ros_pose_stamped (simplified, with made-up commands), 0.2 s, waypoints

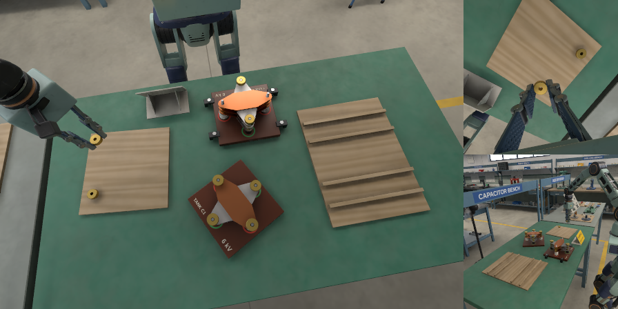R 496 -288 132, 1 0 -100, 71 -70 0, 26. Base. Camera 766 32 602, -33 3 -94, 17 98 -3
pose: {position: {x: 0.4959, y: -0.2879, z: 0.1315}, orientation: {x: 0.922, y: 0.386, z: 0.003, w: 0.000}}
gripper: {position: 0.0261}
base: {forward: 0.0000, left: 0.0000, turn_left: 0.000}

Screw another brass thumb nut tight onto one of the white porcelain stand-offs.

pose: {position: {x: 0.4893, y: -0.2367, z: 0.1465}, orientation: {x: 0.841, y: 0.541, z: 0.001, w: -0.004}}
gripper: {position: 0.0000}
base: {forward: 0.0001, left: 0.0002, turn_left: 0.000}
